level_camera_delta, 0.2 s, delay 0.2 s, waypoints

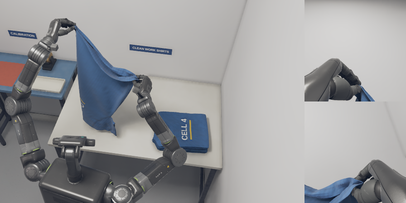R -51 1090 1084, -63 33 70, 64 -30 71, 0, tips 12 42 122, 17 53 125, 4 54 126, -12 47 122, -27 49 110. L -344 858 1194, 68 33 66, 20 78 -59, 0, tips 15 -41 125, 20 -53 126, 6 -49 126, -12 -47 122, -28 -49 109. Base. Camera 2444, 3 76 65, 100 -4 0

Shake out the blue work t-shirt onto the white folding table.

R536448500507517482500t507524488i503482492m501490495r500501500l500501500 L495510507501497498501t503467483i499520491m499510494r500500500
